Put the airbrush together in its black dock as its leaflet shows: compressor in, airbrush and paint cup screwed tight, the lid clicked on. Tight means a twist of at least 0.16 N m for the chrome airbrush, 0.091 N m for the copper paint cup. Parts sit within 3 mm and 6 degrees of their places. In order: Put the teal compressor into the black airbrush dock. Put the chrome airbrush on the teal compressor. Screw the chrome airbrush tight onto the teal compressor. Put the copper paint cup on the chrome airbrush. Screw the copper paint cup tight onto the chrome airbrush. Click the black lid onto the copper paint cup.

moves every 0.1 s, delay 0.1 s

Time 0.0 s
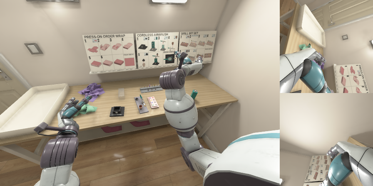C539 R571542389511482598597524493119t521487652i530630654m506630655e575644295 L422584342524486596587459472119t521513652i530370654m506370654e429652194

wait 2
R501499500501500499500
R503497501502501498500
R506495502504501497500
R508493502506501496500e508501495
R509491502507501495500e510501493
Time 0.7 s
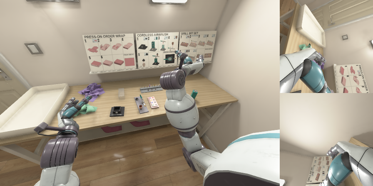C539 R573540390512477597598521493119t521487652i530630654m506630655e578644294 L422584342524486596587459472119t521513652i530370654m506370654e429652194

R510489503508501494500e513500492
R510487504510501492500e518499490
R511487504511500490500e521500488
R510486504511499489500e523499488
R509487505511498488500e525498487
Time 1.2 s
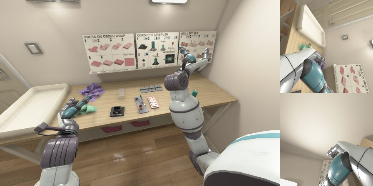C539 R578532392507460591600506495119t521487652i530630654m506630655e587643289 L422584342524486596587459472119t521513652i530370654m506370654e429652194

R508487506511498486500e527496485
R506489508511496484500e528496484
R505492510510494483500e530495483
R504496511508493482500e531493482
R503499513506492481500e532491482
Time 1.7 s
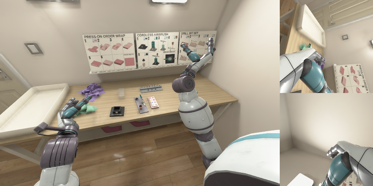C539 R580526396486445583598478502119t521486652i530630654m506630654e602641281 L422584342524486596587459472119t521513652i530370654m506370654e429652194

R503505516504490480500e532489481
R503511518501489480500e533488481
R504517519498488480500e533486481
R505523519495487480500e533485482
R507528520492487480500e533484482
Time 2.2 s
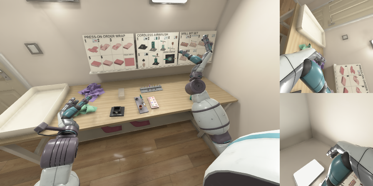C539 R580533405452456576582446520119t521486652i530630654m506630654e619635272 L422584342524486596587459472119t521513652i530370654m506370654e429652194

R510533520489487481500e533481483
R513538519486488482500e532479483
R517542517484488483500e532478484
R522545515481489484500e532476485
R527547513479491485500
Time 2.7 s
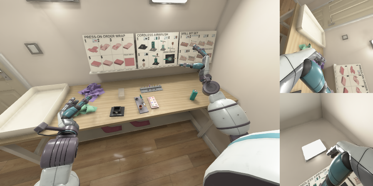C539 R586554414428494569554433551119t521486652i530630654m506630654e634625265 L422584342524486596587459472119t521513652i530370654m506370654e429652194

R532547509478492487500e529474487
R536547506477494488500e529472488
R538544504476496489500e528472490
R539541501476498490500e525473492
R539538498477499491500e522475493
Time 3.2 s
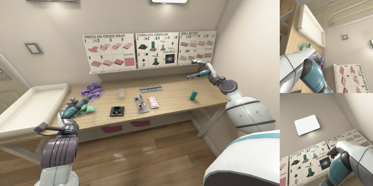C539 R604579417424535555536452580119t521486652i530630654m506630654e646613260 L422584342524486596587459472119t521513652i530370654m506370654e429652194

R539534495478500492500e519476494
R539530493479501493500e517478495
R538526492480503494500e515480496
R535523491482503495500e513481497
R531519491484503496500e511483498
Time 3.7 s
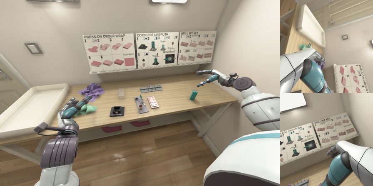C539 R625597412430561538534483592119t521486652i530630654m506630654e654603257 L422584342524486596587459472119t521513652i530370654m506370654e429653194

R528515491486503496500e510485499
R524512492487503497500e508487499
R520509493490503497500e507489500
R515507494492503498500e505491499
R510505495494502498500e504494500
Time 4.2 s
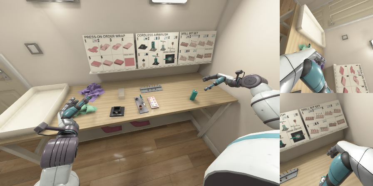C539 R636603408434569529539498592119t521486652i530630654m506630654e658597257 L422584342524486596587459472119t521513652i530370654m506370654e429652194

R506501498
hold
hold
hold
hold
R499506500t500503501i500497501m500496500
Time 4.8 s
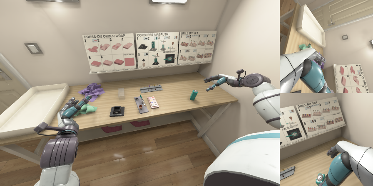C539 R637603407435571528539500592119t521486652i530630654m506630654e658596257 L422584342524486596587459472119t521513652i530370654m506370654e429652194

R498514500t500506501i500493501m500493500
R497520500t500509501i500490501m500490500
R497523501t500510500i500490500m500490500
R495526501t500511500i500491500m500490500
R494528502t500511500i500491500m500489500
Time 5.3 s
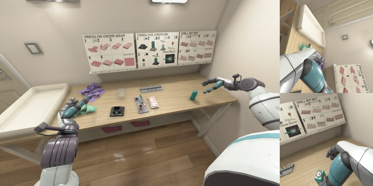C539 R636613407435571528539500592096t522500653i530616655m506617654e656600256 L422584342524486596587459472119t521513652i530370654m506370654e429652194

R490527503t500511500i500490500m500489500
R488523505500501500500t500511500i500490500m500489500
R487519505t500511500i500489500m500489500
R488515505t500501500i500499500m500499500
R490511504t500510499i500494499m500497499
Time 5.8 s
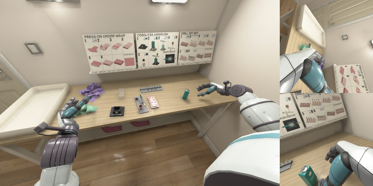C539 R630624410435571528540500592066t522515653i530601655m506601654e653604256 L422584342524486596587459472119t521513652i530370654m506370654e429652194

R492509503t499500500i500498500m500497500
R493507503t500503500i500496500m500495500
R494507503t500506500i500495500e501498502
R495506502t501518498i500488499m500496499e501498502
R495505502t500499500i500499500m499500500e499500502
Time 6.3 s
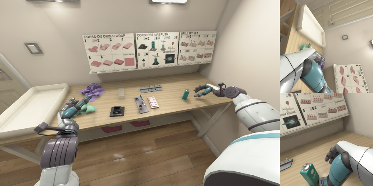C539 R626628411435571528540500592050t522525653i530593654m506597654e653604258 L422584342524486596587459472119t521513652i530370654m506370654e429652194

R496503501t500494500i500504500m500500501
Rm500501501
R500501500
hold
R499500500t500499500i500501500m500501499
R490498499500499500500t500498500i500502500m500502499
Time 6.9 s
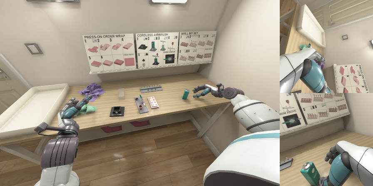C539 R625630412435571528540500592058t521519653i530597654m506597654e652605258 L422584342524486596587459472119t521513652i530370654m506370654e429653194

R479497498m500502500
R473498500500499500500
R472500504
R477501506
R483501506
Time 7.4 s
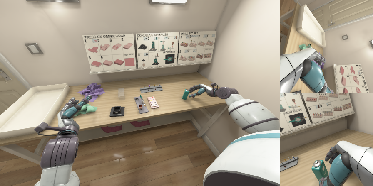C539 R613629413435571528539500592061t521517653i530599654m506599654e651606260 L422584342524486596587459472119t521513652i530370654m506370654e429653194

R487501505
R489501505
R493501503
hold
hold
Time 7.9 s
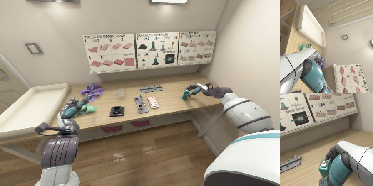C539 R609630415435571528539500592061t521517653i530599654m506599654e650607262 L422584342524486596587459472119t521513652i530370654m506370654e429653194

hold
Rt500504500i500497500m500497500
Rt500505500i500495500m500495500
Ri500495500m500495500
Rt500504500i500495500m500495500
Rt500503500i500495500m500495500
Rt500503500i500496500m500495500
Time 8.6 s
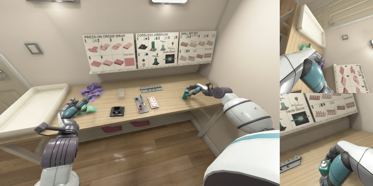C539 R609630415435571528539500592049t522523653i530592654m506593654e650607262 L422584342524486596587459472119t521513652i530370654m506370654e429653194

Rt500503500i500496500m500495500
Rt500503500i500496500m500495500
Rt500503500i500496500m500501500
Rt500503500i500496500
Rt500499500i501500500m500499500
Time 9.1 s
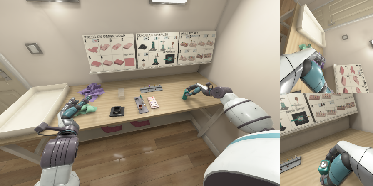C539 R609630415435571528539500592041t522526653i530587655m506589655e650607262 L422584342524486596587459472119t521513652i530370654m506370654e429652194

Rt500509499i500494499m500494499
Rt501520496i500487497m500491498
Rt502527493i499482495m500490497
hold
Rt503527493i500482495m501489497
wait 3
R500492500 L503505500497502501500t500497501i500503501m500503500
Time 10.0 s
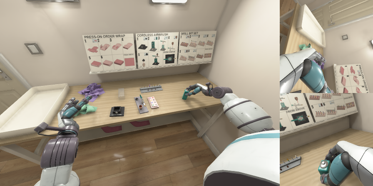C539 R609630415435571528539500592036t522529653i530585654m506585654e650607262 L422584342524486596587459472119t521513652i530370654m506370654e429653194

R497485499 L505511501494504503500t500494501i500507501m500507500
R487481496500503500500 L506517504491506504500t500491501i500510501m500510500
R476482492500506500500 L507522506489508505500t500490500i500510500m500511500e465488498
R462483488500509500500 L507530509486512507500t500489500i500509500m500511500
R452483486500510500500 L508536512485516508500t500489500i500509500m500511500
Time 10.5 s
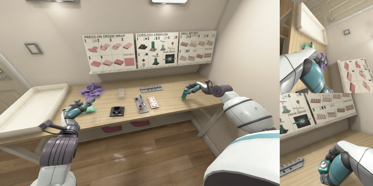C539 R600622412437571532546500589036t522529653i531585654m506585655e649609261 L426595345536504593586461468096t522500653i530385655m506384654e415648193

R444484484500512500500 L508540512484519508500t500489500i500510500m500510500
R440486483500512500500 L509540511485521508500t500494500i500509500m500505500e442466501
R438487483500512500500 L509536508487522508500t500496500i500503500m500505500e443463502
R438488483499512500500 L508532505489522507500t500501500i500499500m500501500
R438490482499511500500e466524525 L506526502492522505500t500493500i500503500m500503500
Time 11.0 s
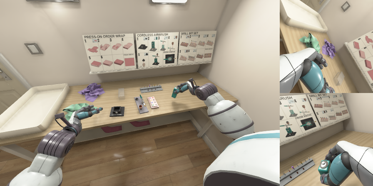C539 R573615405445571545563500578036t522528653i531585654m506585655e633625266 L432614349561529574578462450076t522490653i530395655m506394654e389632194

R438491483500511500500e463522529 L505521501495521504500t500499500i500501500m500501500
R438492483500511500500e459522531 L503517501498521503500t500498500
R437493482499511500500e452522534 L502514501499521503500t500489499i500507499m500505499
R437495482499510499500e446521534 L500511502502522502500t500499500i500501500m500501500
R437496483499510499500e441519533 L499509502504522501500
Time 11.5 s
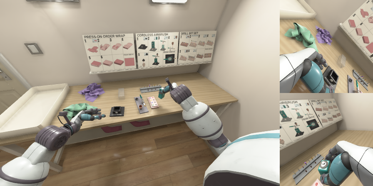C539 R539611395457570557580500561036t522528653i531585654m506585654e610637281 L436624349583537542554464424063t522482653i530400654m506398654e372616197

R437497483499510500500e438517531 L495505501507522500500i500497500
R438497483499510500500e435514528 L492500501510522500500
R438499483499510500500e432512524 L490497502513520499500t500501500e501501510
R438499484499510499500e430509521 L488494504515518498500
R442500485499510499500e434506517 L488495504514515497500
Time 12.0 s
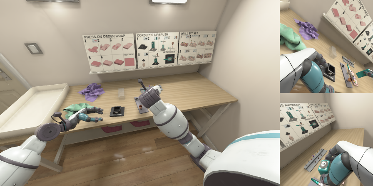C539 R512610388468570563589500545036t522528653i531585654m506585654e577644294 L433625348593532517525478406070t521487653i530397654m506396654e369612202

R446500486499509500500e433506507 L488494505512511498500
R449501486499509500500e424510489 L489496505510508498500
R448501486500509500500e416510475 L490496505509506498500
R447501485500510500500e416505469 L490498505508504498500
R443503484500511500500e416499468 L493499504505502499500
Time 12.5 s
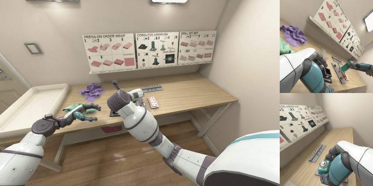C539 R485610381480571568596500529036t522528653i531585654m506585654e537647288 L427622350596527507508497400070t521487653i530397654m506396654e376619208

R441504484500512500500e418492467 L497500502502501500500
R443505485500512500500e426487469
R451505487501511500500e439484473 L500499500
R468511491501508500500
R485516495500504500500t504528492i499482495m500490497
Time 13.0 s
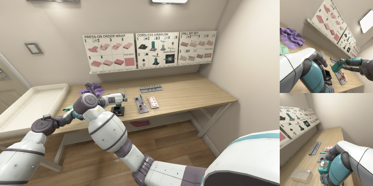C539 R458613373494571570600500508036t522528653i531585654m506585654e504642274 L426622351596526506506500400070t521487653i530397654m506396654e377619209

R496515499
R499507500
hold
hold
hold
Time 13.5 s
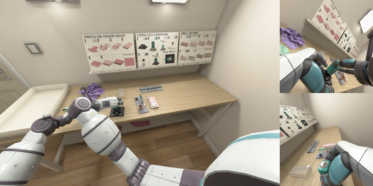C539 R456617373496571570600500506036t522529653i530585654m506585655e504642273 L426622351596526506506500400070t521487653i530397654m506396654e377619209

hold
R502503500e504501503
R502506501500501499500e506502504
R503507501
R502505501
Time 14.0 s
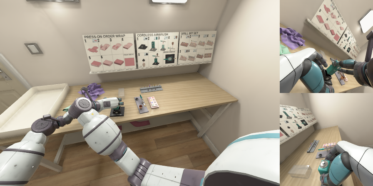C539 R456619373497571570600499505036t522529653i530585654m506585655e505643274 L426622351596526506506500400070t521487653i530397654m506396654e377619209

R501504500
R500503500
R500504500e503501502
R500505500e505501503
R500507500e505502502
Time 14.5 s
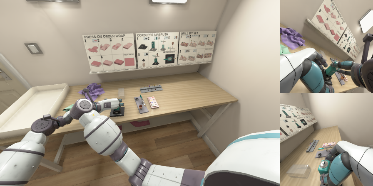C539 R457622373497571570600499505036t522529653i530585654m506585655e507643274 L426622351596526506506500400070t521487653i530397654m506396654e377619209

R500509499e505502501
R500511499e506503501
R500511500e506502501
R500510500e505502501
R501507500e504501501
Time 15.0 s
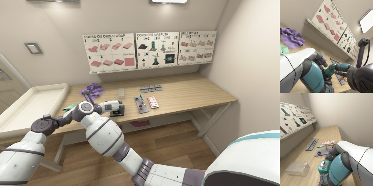C539 R457627373497571570600499505036t522529653i530585654m506585655e510645274 L426622351596526506506500400070t521487653i530397654m506396654e377619209

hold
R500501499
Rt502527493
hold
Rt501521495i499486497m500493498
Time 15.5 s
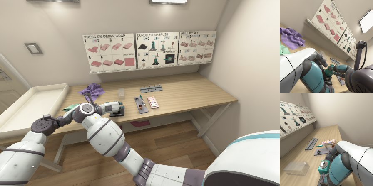C539 R457628373497571571600499505036t523529653i530585654m506585655e510645274 L426622351596526506506500400070t521487653i530397654m506396654e377619209

Rt500507499i500495499m500497499
R500501500t500499500i500501500m500501500
hold
Ri500501500m500501500
Rt500500499m500501500
Rt500498500i500503500m500503500
Rt499494500i500507500m500508500
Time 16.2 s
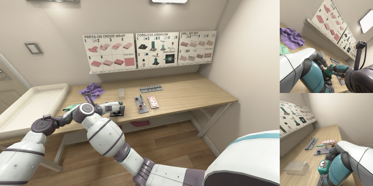C539 R457628373497571570600499505043t523525653i530589655m506589655e511645274 L426622351596526506506500400070t521487653i530397654m506396654e377619209

Rt499494501i500507500m500507500
Rt499497500
Rt499500500i500501500
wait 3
R500499500
R500494498
R500487495e492498494
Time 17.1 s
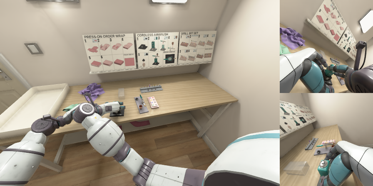C539 R457627373497571570600499505053t522521653i530594655m506595655e510645274 L426622351596526506506500400070t521487653i530397654m506396654e377619209

R500478491e485496489
R502473489499498499500e488497490 L500500500
R509475493497488498500e515504508 L503502503
R516481501495476496500e547511528 L507503508
R523490508494467495500e565513534 L511504512500501500500
